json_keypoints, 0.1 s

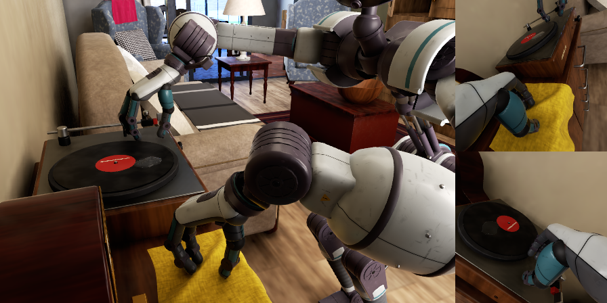R 760 -58 937, 10 1 -99, 99 9 10, 40, tips 21 28 153, 30 88 155, 6 89 154. L 737 353 846, 0 -1 -100, -71 70 -1, 34, tips 22 -29 153, 30 -84 155, 6 -84 154. Camera 877 817 1268, -32 -85 -41, -94 35 0
{"right": {"points": [748.1, -59.6, 1056.6, 730.3, -60.5, 934.2, 789.8, -55.4, 940.2], "thumb": [21.5, 27.9, 153.3], "index": [29.9, 88.1, 154.8], "middle": [5.9, 88.6, 154.2]}, "left": {"points": [736.8, 354.2, 965.6, 717.6, 372.6, 845.4, 756.3, 334.4, 845.7], "thumb": [21.7, -29.2, 153.2], "index": [29.9, -84.2, 154.6], "middle": [6.0, -83.9, 154.3]}}

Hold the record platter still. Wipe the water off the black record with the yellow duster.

{"right": {"points": [749.1, -59.7, 1053.6, 730.1, -61.0, 931.3, 790.4, -55.7, 937.0], "thumb": [21.4, 27.8, 153.3], "index": [30.5, 89.1, 154.3], "middle": [5.9, 89.1, 154.3]}, "left": {"points": [737.4, 354.3, 963.6, 720.9, 370.0, 843.6, 754.0, 337.4, 843.7], "thumb": [21.7, -32.8, 153.1], "index": [29.9, -79.1, 154.6], "middle": [6.0, -78.9, 154.3]}}
